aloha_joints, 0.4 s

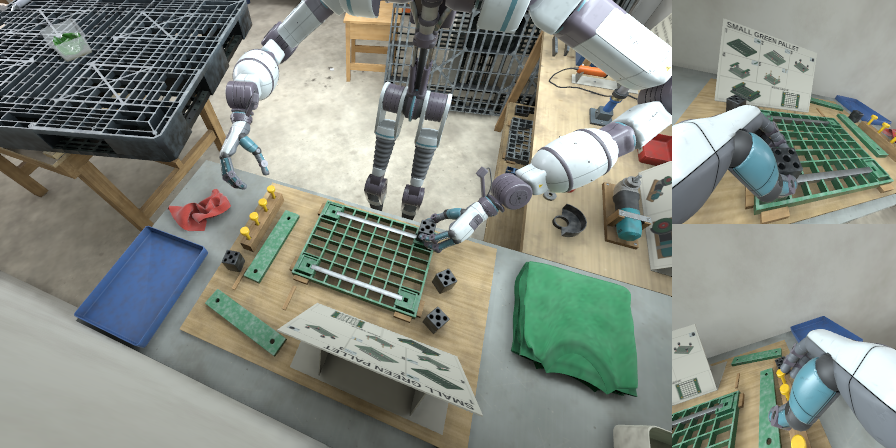R joints -11 47 14 125 48 -47 62, 544 -369 992, 34 62 -71, 88 -47 0, 62, tips 21 17 153, 30 99 155, 6 100 154. L joints 26 72 -59 121 22 -11 94, 472 186 876, 0 -75 -66, -100 -1 2, 41, tips 22 -28 153, 30 -88 155, 6 -89 154. Torso joints 555. Base. Camera 1027 136 1726, -48 -23 -85, -37 93 -5
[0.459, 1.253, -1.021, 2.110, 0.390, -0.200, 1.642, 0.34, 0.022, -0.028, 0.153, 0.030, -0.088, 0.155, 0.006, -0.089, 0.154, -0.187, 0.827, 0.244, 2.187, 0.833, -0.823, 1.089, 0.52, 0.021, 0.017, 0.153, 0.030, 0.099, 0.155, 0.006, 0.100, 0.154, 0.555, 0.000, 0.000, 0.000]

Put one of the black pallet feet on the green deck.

[0.446, 1.237, -1.018, 2.091, 0.380, -0.192, 1.638, 0.22, 0.024, -0.045, 0.149, 0.029, -0.076, 0.153, 0.006, -0.084, 0.153, -0.187, 0.827, 0.244, 2.187, 0.833, -0.823, 1.089, 0.52, 0.021, 0.017, 0.153, 0.030, 0.099, 0.155, 0.006, 0.100, 0.154, 0.555, 0.000, 0.000, 0.000]
